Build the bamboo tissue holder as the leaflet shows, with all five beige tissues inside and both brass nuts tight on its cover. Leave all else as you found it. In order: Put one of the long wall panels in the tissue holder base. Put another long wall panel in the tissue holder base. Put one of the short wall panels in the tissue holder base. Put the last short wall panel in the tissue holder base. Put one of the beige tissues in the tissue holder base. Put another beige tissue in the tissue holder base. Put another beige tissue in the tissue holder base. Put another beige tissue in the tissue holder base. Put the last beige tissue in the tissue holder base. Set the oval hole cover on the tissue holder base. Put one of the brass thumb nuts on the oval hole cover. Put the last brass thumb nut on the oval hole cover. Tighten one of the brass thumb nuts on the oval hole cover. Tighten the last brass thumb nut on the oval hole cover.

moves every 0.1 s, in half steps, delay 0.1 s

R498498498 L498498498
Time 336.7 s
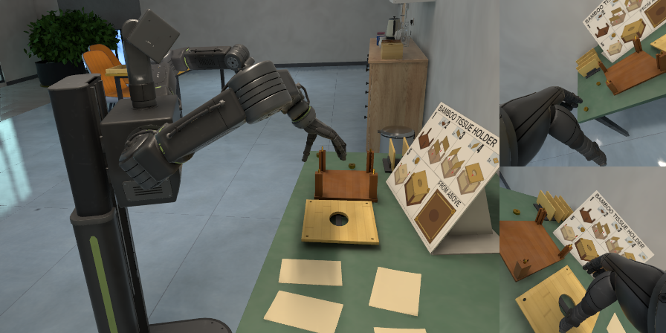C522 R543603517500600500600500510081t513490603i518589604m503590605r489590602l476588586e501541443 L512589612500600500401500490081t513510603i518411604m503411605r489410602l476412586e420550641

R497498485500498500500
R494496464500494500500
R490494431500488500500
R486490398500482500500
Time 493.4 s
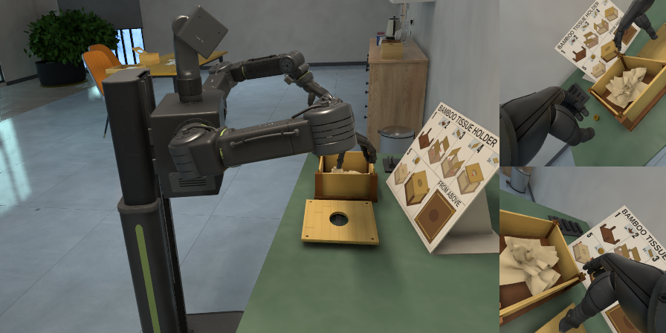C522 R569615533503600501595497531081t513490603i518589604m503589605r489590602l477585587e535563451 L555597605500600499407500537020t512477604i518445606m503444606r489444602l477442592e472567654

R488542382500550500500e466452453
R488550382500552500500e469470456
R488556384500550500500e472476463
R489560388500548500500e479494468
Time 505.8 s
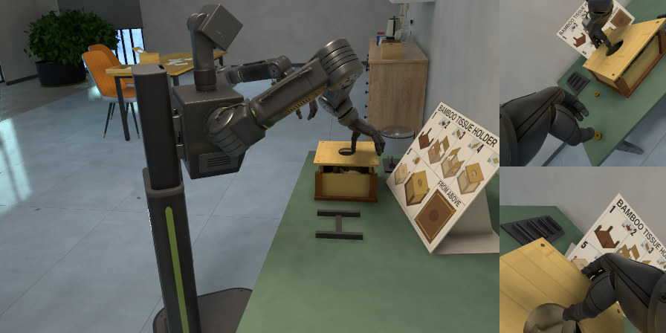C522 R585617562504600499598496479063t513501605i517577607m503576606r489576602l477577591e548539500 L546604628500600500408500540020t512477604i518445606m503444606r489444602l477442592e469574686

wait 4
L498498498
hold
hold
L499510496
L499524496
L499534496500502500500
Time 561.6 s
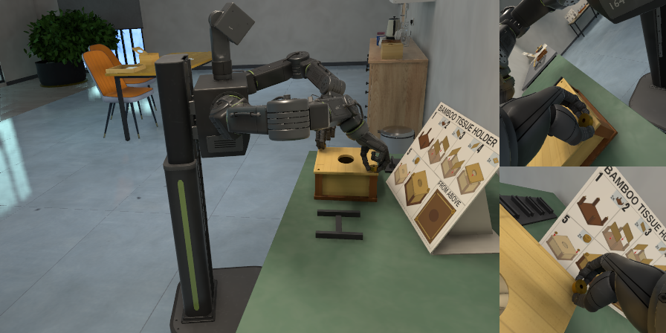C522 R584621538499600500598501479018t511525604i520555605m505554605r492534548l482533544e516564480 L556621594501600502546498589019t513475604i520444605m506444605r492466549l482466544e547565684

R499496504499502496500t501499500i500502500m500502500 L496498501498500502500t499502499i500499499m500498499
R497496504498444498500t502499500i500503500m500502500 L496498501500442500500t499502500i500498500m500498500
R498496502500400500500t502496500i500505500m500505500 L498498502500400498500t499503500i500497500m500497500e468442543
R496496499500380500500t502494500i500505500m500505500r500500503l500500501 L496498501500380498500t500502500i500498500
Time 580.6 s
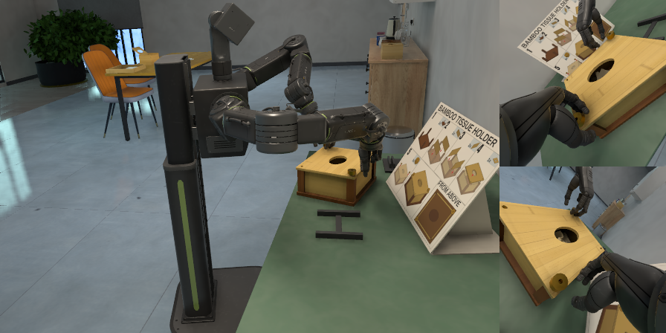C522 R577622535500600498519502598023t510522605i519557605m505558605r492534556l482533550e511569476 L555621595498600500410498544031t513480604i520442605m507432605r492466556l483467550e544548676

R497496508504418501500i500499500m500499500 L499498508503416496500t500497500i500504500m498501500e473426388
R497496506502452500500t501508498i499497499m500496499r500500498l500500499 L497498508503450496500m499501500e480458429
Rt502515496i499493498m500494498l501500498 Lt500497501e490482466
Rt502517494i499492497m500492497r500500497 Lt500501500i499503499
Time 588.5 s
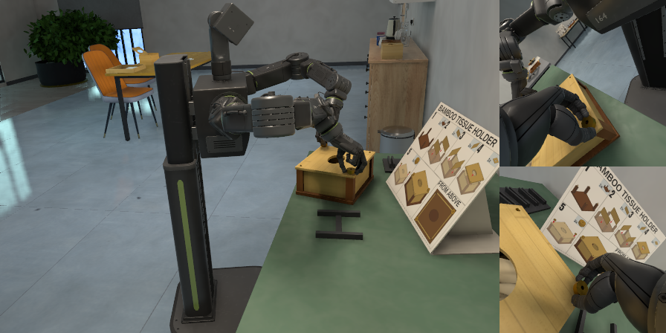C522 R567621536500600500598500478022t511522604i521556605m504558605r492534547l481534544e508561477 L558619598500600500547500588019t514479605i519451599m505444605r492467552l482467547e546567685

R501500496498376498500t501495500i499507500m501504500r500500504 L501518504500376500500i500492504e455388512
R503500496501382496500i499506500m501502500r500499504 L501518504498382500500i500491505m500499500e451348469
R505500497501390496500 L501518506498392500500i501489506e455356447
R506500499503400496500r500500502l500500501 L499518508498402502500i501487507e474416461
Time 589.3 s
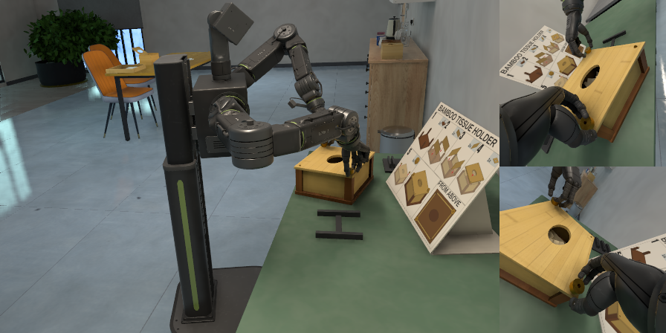C522 R567621535500600499557501582033t512517604i519564605m504561605r492533553l482533548e496575471 L557619598499600501436498577023t514482605i519452598m505441605r492467553l482467547e536540683

R503500505502356500500t500509501i500489501 L504522503501356496500i501491507e541498383
R507500505502370500500t500504500i500489500m500496500 L503526505501368496500t499495500i501493506m501500500e531488373
R505502507502392500500t500505500i500493499m500496500 L501526506500392498500i501492506e522488390
R501502506502444500500t500502499i500497499m500499500 L499526508502444498500t500499500i501492507m500498500
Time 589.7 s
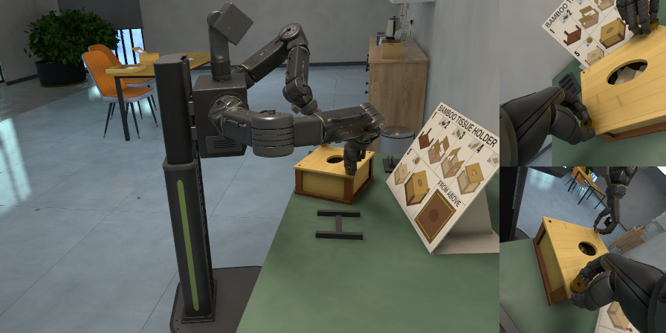C522 R567621535501600500489500599021t513523605i520558606m505556605r492534555l482533550e508571475 L558619597500600499401500515015t513478605i519456599m505443605r492467555l482467550e541539670

R499502504500498500500t501508498i499494498m500497499r500500498l501500498 L496526509502498500500t501492498i501488506m500504499
R498500502498556502500t501514495i499491497m500495497 L494526509504556501500t501485496i501490505m499508498r500500498l500500498
R496500501498600502500t502515495i499490497m500494497r500500497e424518468 L494526511504600503500t502478493i501493504m500510496e491524584
R498500502500628502500i499489497m500495498l501500498 L496526511504628503500r500500497l501500498e482526600
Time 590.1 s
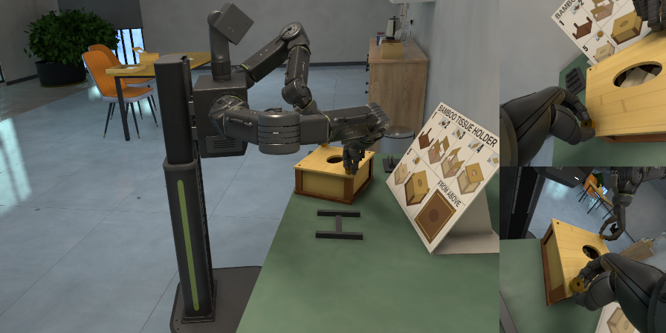C522 R567621535501600500496500600012t510528603i520556605m505550603r492534553l483533548e508571475 L558619597500600499403501522013t513477605i519456598m505446605r492466554l482467549e541539670

R497500504502640500500t505513496r500500498 L496526511504642503500l501499498e475518593
R499500506502632498500i498490498r500500498l500500498 L498526512502632500500m499507498r500500498e477504563
R499500508504614499500t508514496i498490498r500500498l500500498 L498526512500614500500i500495505r500500498l500500498e479486525
R501500508503598496500t509515495r500500498l500500498 L502526511498598500500e491490506
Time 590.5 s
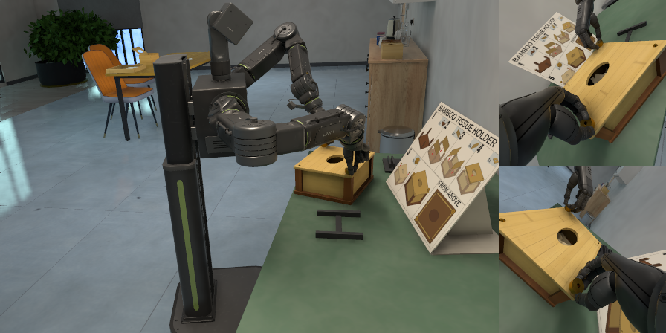C522 R567621535500600499555501583011t508528603i521554605m505549602r492533551l483533546e498574472 L558619598499600501435499576013t513476604i519455598m505446605r492466552l483466547e537539680

R501500508502592498500t510513496i498494498m500499500r500500498l500500498 L505524509498590500500r500500498l500500498e516546527
R501500508500598498500t511511497i498496499m500501501r500500498 L505524507500594500500e542624558
R500500510500606500500t511508498i499497499m500502501r500501498l500501499 L506524509498602500500r500500498l500499498e553664558
R502500511500618498500t510507499i499498500m500503501l500501499 L506524509500618502500e554662528
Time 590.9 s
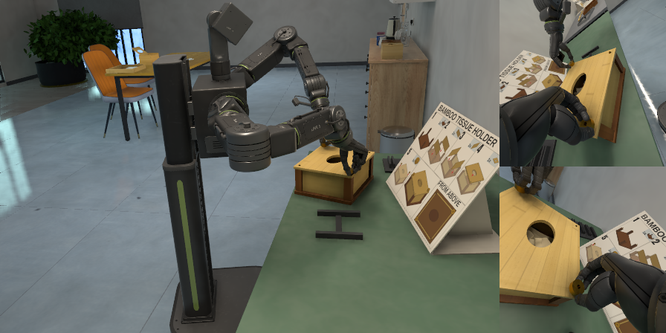C522 R566621535500600499592501539013t507526604i520553605m505549603r492534549l482533544e495575471 L557619598500600501486499599012t512477605i518457598m505447605r492467550l482466544e539549688

R502500511502630498500t510506499i500499500 L506524509498632502500i501496504e553638489
R504500511501628496500t505503500m499500500e601430540 L507524507497630504500t501491498i500498503m500503499e552608460
R506500513501612496500t500501500i500499500m500498500r500499501l500499501e602398555 L507524505495614503500t499500500i500501500m500501500r500500501l500500501e544578449
R506500509499568496500t501500500i500501500m500499500e567410546 L505524505495568503500t499501500i500499500m500499500
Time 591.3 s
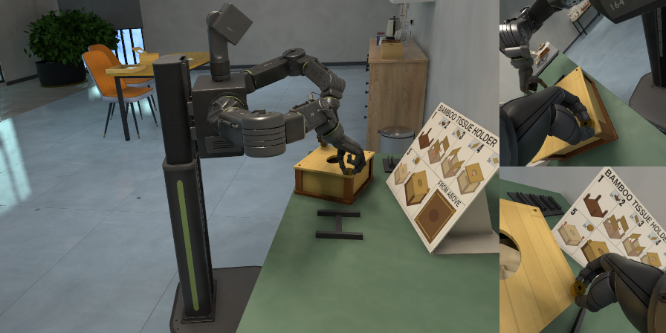C522 R566621536499600501597501476015t503525603i520553605m505551604r492534548l482534544e508566475 L558619598500600501549499587013t513477605i518457597m505446605r492467549l482466544e546566685

R507498505499514496500t504499500i500502500m501500499e513446519 L505522505498512502500t499502500i500498501m500498500
R503500505498454498500t506498500i500504500m501501499e459524481 L505518505500454500500t500502500i500495503m500497500
R501500504498408500500t507497500i500505500m500503499e421582455 L503516505502406498500t500504500i500492505m500496500
R502500502498384500500t510493501i500507500m500508501r500500502l500500501 L501516504500382498500t500505500i501483509m500494500r500500502l500500501
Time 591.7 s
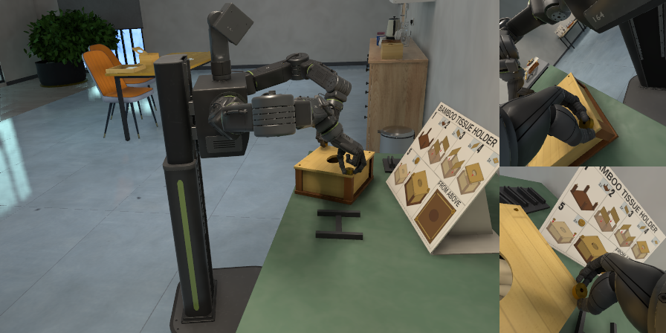C522 R567621536500600501597500477020t501522603i519555605m506553603r492533549l482533544e509561477 L558621598500600501548499588016t512480605i518459594m505443605r492467550l482466545e547567685

R503498496498380498500t512494501m500509501r500500503l500500503 L501516504498378498500i502475511
R503498496501384496500t512496501i501502500m500506502 L499516504496384499500t501501500i503466513r500499504l501502503e458376486
R502498498501390496500r499501504l501499502 L497516504496392501500i503463512e468396474
R500500500503394496500t500501501l500500501 L495518503498398502500i503458511r500499503l501501503e487452481
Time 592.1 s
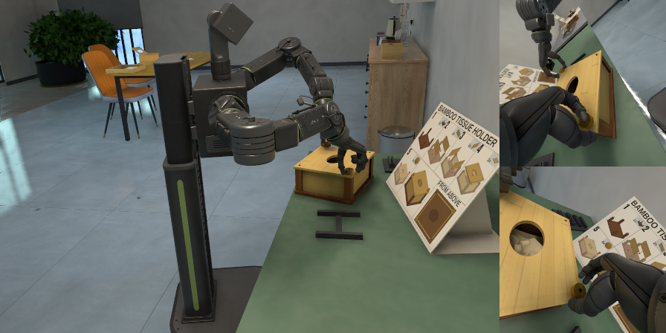C522 R567621536499600499592501539036t515515604i518566605m505561605r492533552l482533547e497573471 L558620599501600502486498599022t512483605i518459594m505438605r492466553l482467547e540553689

R500500502502396498500t497502500i503494500r500501503l500500501 L496520501498398502500i503456510r500500502e509502485
R499500504502386498500t496504500r500500502l500500501 L498520502498386500500i504454509e525522472
R499498506500372498500t498502500i503498500m500498500l500500502e556480514 L500520500496370497500t500494500i504467512m500502501l500500501e538522444
R499498504502358500500i502497500m500495500 L503522496497358495500t500492500i503482512m500504501l500500501e547508407
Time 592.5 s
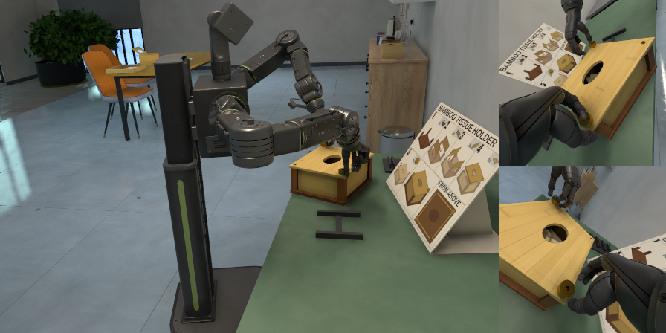C522 R567621535500600499556501583031t513516604i518559605m505561605r492534555l482532549e496574471 L557620599498600502435497576023t513483605i518456594m505438605r492466555l483467549e538546686

R501498504502354500500i501497500 L503522494499356496500t500492499i502486511m500505500e534470366
R503498507504368501500t500499500m500495500 L502524498499372496500i502486511m500506500e514444350
R501498508504392501500i501498501m500496500 L498524502501394496500t500499500i502485511m500506500e497436357
R497498508502428500500t500505500i501502501m500499500 L495522503503428496500t500495499i502481511m500501499e493454393
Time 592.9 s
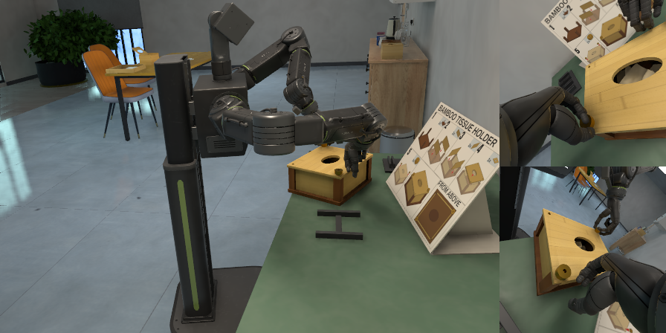C522 R568621535501600500487500599027t513515605i519554604m505555605r492534556l482532550e508570475 L558620598499600499401499514012t513478605i517463594m505444606r492466555l482467550e543542671

Rt501513498i500498500m500497499r500500498l501501499 Lt501488497i502483511m500503498r500500499l500499499
Rt501520495i499494498m500493497l501500498 Lt502481494i502486510m500505497r500500497l500500498
Rt501519495i499491498m500491497r500500497l501500498 Lt502480493m500506497
Ri499493498l501500498 Lt502480494i502487510m500506498l501500498
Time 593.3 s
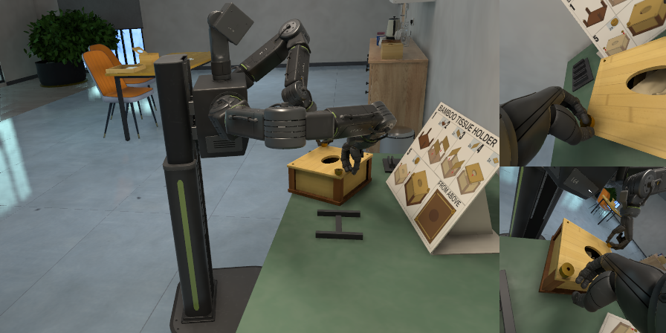C522 R567621536501600501464500593008t513530602i519551604m505550603r492534554l482533549e515568478 L558620598500600500400500491009t512476604i517463594m505446604r492466553l482467548e541535660

Rt501507498i500495499r500500498l501500498 Lm500506498r500500498l501500498
Rt499489504i501506502m500506503r500500503l500500502 Lr500500498
Rm500507503r500500502 Lr500500498l500500498
R502500500
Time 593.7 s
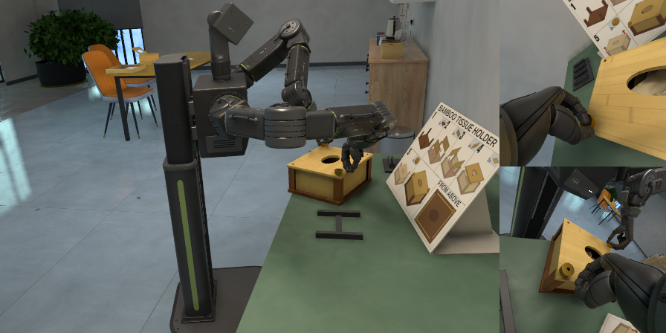C522 R567621536501600500464500593008t513530603i520550605m505550604r492533555l482533549e515568479 L558620598500600500401500490009t512476605i517463595m505447604r492466551l483467546e541535659

R504502499r500500501l500500501 Lt502482494m500505498r500500498l500500498
Lt502483494m500504498r500500498l500499498
R502502500i500501500 Lt502484495i502486509
Lr499499499
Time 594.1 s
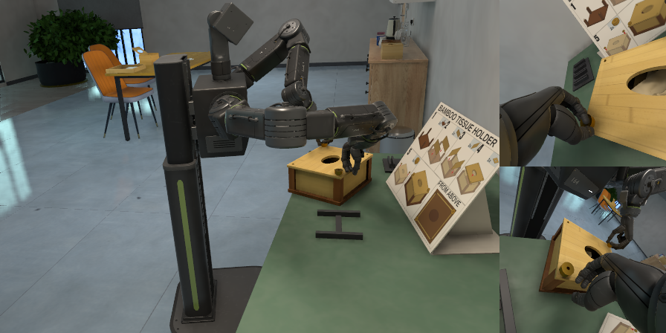C522 R568621536501600500464500593014t513525604i520553605m505552605r492533555l482533550e515568479 L558620598500600500401500490009t512476605i517463594m505446604r492466549l482466544e541535659

Lt502483495l500499499
Lt502481494i502487509m500505498r500499499
Ri500501501 Lm500506498r500499499
Rt500495500i500507501m500506500
Rt500492500i500512500m500509500 Lr500499499
Ri500514500m500508500
Ri500512500
Ri500508500
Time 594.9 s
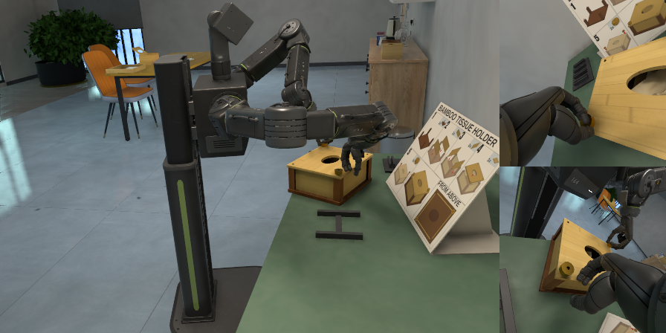C522 R568621536501600500464500593029t513519604i520561605m505560605r492533555l482533550e516568479 L558620598500600500401500490008t512476605i517463594m505446604r492464547l482465543e541535659

hold
Ri500502500
hold
Ri500499501
Ri500498501
Ri500497501
Ri500497500
Ri501496500
R500494500i501495500
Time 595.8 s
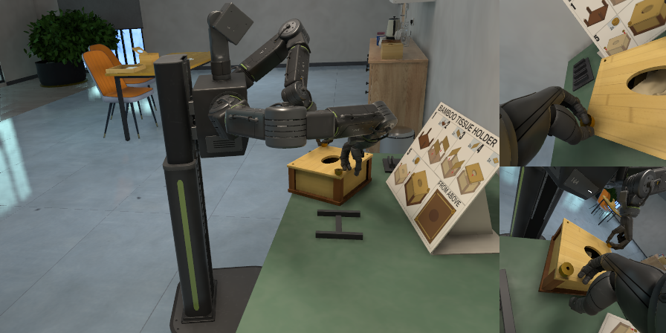C522 R568621536501600501464500593034t513517604i520566606m505561605r492533555l482533550e516568479 L558620598500600500401500490008t512476605i517463594m505446604r492464547l482465543e541535659

R498476500
R486466500
R463470502
R447488501i499501499
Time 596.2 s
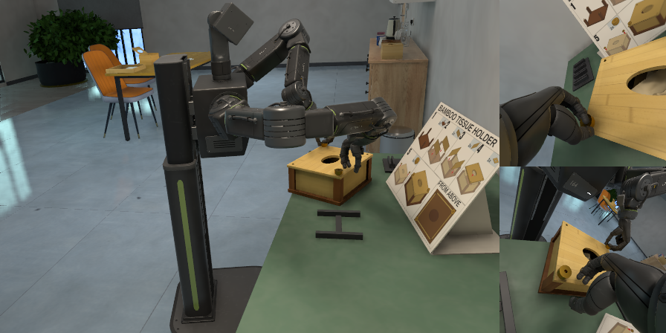C522 R567618536501600500464500593031t513517604i521561606m505561605r492533555l482533550e515568478 L558620598500600500401500490008t512476605i517463594m505446604r492464547l482465543e541535659

R447510501
R460522499
R475528502
R488526500
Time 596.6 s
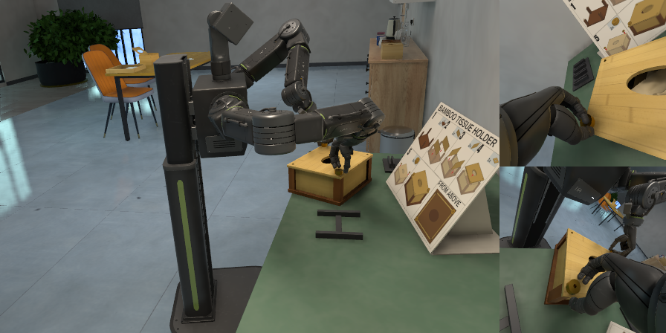C522 R559619535501600500464500593032t513517604i520562605m505561605r492533555l482533550e508571475 L558620598500600500401500490008t512476605i517463594m505446604r492464547l482465543e541535659

hold
hold
hold
Rt500504500i500497500m500496500
Ri500491500
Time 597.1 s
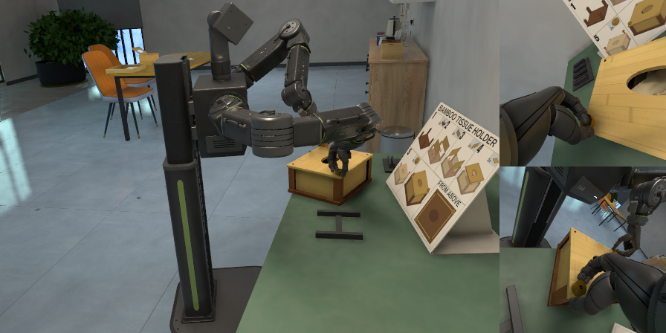C522 R558621535501600501464500593031t513517604i519562605m505561605r492533555l482533550e508571475 L558620598500600500401500490008t512476605i517463594m505446604r492464547l482465543e541535659

Rt500504500m500496500
Rt500504500i500496500m500496500
Ri500496500m500496500
Rt500501500m500496500
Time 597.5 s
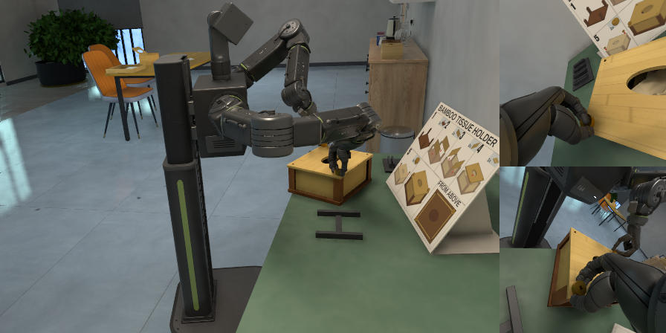C522 R558621535501600501464500593022t513522604i520556605m505556605r492533555l482533550e508571475 L558620598500600500401500490008t512476605i517463594m505446604r492464547l482465543e541535659

Rt500505499i500497499m500499499
R502504500t501512497i499495498m500497498r500500498l500500498
Rt501517495i499492498m500494497
Rr500500497l501500498
Rt501516495i499491498m500493498l501501498
Rr500500498
Rr500500498l500500498
Rr500500498l500500498
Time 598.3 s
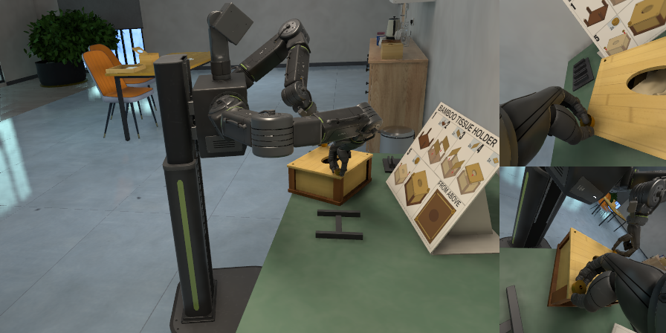C522 R558621535501600501464500593018t513524604i520554605m505554605r492533552l483533546e508571475 L558620598500600500401500490008t512476605i517463594m505446604r492464547l482465543e541535659

hold
Rr500500498l500500498
hold
R500502500498510500500 L498524502502510500500
R500502500500530500500r500501499l500501499 L498524502502530500500
R500504500500562500500 L497524504502562500500
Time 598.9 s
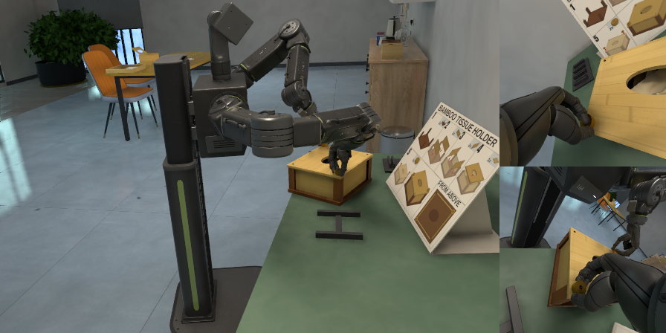C522 R558621535501600500466500594018t513524604i520554605m505554605r492533549l482533544e508571475 L558620598500600500400500492008t512476605i517463594m505446604r492464547l482465543e541535659

R500504502500596500500 L497524504502596500500e496520579
R500504502500624500500 L497524504502624500500e489522598
R500504502500638500500t506516495m499493497r499501499l500501499 L497524504502640500500e481516596
R502502502502634498500 L497524506500636500500e479510571
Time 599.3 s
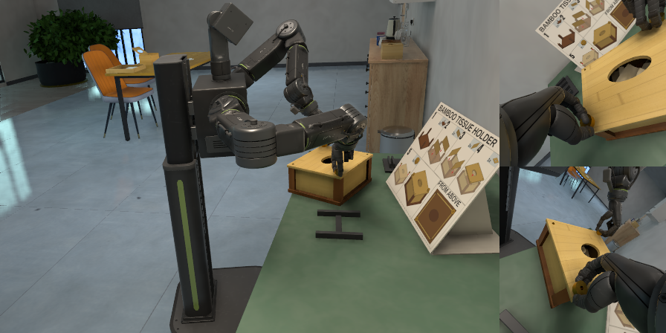C522 R558621535500600499516501599017t510524604i521553605m506554605r492534548l482534543e498575471 L558620598500600500409500541008t512476605i517463594m505446604r492464547l482465543e539536670

R502502502504614499500 L497524506500614500500e486508546
R502502502505592497500 L495524505500592500500e492496513
R502502502502576498500t506516495r500501499 L495524505500576500500e495488491
R500502502500570498500 L497524504498570498500e512522510
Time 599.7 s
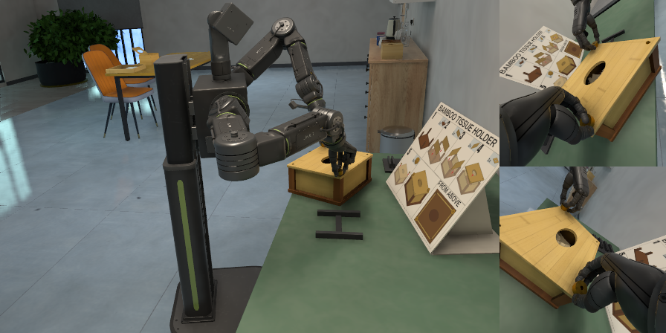C522 R558621535500600500569500573017t511524604i520553604m505554604r491535547l482535542e487580470 L558620598499600501448499585008t512475604i517462594m505446604r492464547l482465543e534534678

R500502502500578500500 L500524502498578498500e543612565
R502502502500570500500 L499522504498592500500e559676592
L499522508498594502500e553674570
R502502500500526498500 L499522508497572504500
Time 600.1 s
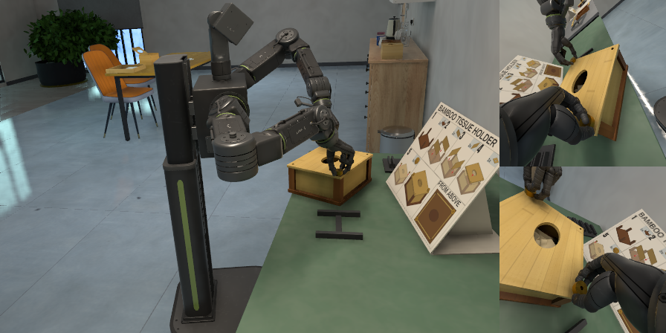C522 R558621535500600500591500542017t511524604i520553605m504554604r491536547l482535542e487581470 L558620598501600502487498599008t512476605i517463594m505447604r492464547l482465543e538544685

L497522508495544503500
R502502500500504500500 Lt502483494m500505498
Lt502483495i502487510
hold
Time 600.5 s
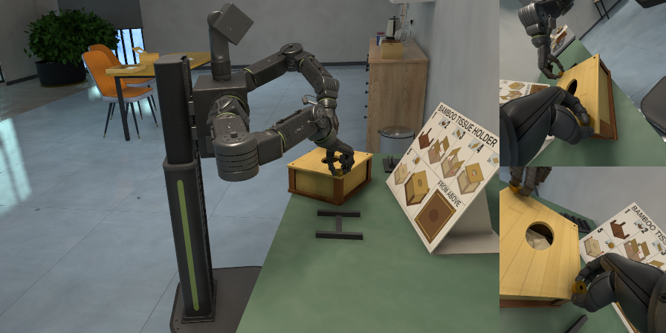C522 R558621535501600501593499536017t513524604i520553605m504553604r491536547l482535542e487581470 L558620598500600500512500599008t512475604i517463594m505446605r492464547l482465543e542558689

R500502502
L497524506
L497522506t501489497i501493506m500503499
L497520506502500500500t500497500i500498502m500501500
L497516506t500501500i500499500m500499500
L497510506t500501500i500498501m500498500
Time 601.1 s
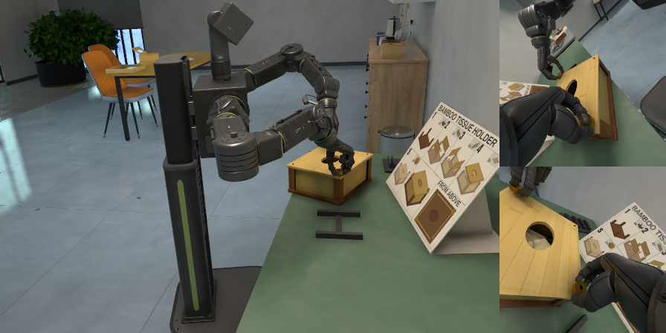C522 R558621535500600501593499536017t513524604i520553605m504553604r491536547l482535542e487581470 L558621598500600500513500599009t512476605i517463594m505446605r492464547l482465543e542559689

L499502508t500501499i500497502m500497500
L499496506t500502499i501496503m500497500
L497492506t501508500i502485508m500493500r500500502l500500502
Rt504517494m501495498 L497492504t501508500i503472511m500490500r500501503l500501502
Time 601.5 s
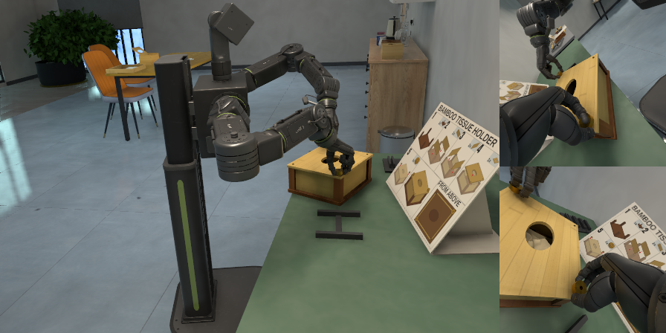C522 R558621535500600501593500536017t513524604i520553605m504553604r491536547l482535542e487581470 L558621599500600501513499599013t512478604i517462593m505442605r492464547l482465543e542559690

R500502502 L498492502i503468510m500493500r500502506l500502505
Li503464508m500499501l500501503
Li502465504m500502500r500500503
Li502467501m500502500r500500503l500500501
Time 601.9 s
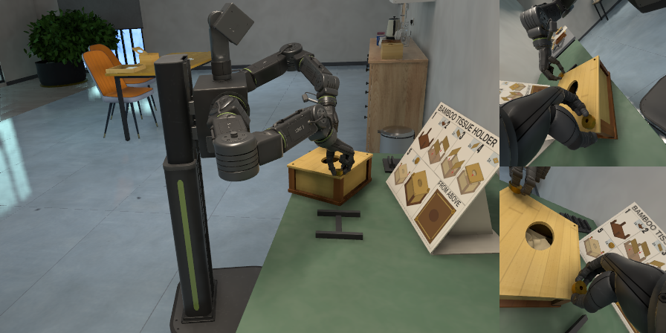C522 R558621535500600500593500536017t513523604i520553605m506553604r491536547l482535542e487581470 L558618599500600500513500599039t513485604i520434605m505435605r492466553l482467547e541558690

Li500503500r500500502l500500501
Lt500499500i499517501
Li499519501r500500501l501500502
Li499511500
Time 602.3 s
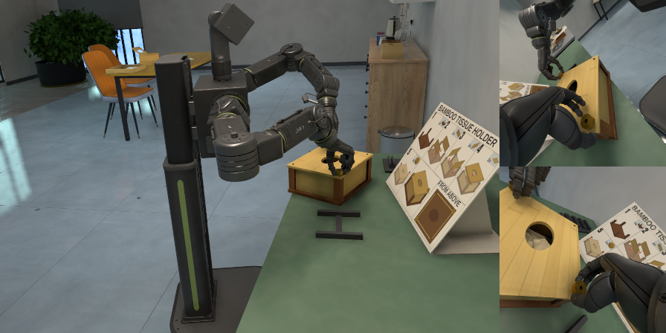C522 R558621535500600501593500536017t513523604i520553605m506553604r491536547l482535542e487581470 L558619599500600500513500599042t513486604i521426605m505436605r492466555l482467548e541558690

L498502502t500497500i500500499m500504500
L498506500t500497500i500503500l500500501
L498508498t500493500i500508500m500507500
L498508498t500491500i500512500
